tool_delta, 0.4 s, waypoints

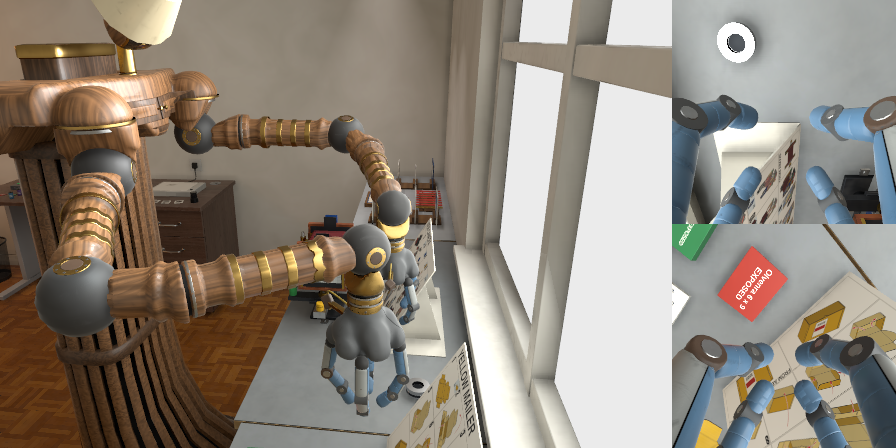R 40 596 740, 0 100 0, 99 0 -15, 36, tips 0 -28 179, 28 0 179, 0 28 179, -28 0 179. L 124 643 1128, 0 99 11, -79 7 -61, 74, tips 0 46 179, 47 0 179, 0 -47 178, -47 0 179. Base. Camera 835, -1 34 94, 100 2 0

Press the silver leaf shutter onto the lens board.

R500500500t500500500i501500500m500500500r500500500 L617508601492509502500t500500500i500500500m500500500r499500500 B500500500
